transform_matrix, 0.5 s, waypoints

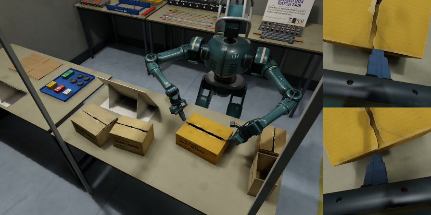R 464 -143 112, 8 43 -90, 94 -34 -8, 0. L 529 162 114, -11 -51 -85, -98 21 0, 0. Base. Camera 1415 181 1170, -65 -33 -69, -41 91 -4
right matrix: 0.341 0.936 0.084 0.464 0.836 -0.342 0.430 -0.143 0.431 -0.076 -0.899 0.112; gripper: 0.000
left matrix: -0.181 -0.977 -0.114 0.529 -0.834 0.213 -0.509 0.162 0.522 0.003 -0.853 0.114; gripper: 0.000
base: 0.000 0.000 0.000

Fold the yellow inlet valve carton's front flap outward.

right matrix: 0.166 0.982 0.085 0.460 0.833 -0.186 0.520 -0.122 0.527 -0.016 -0.850 0.134
left matrix: -0.170 -0.977 -0.129 0.522 -0.835 0.213 -0.508 0.164 0.524 0.021 -0.852 0.138
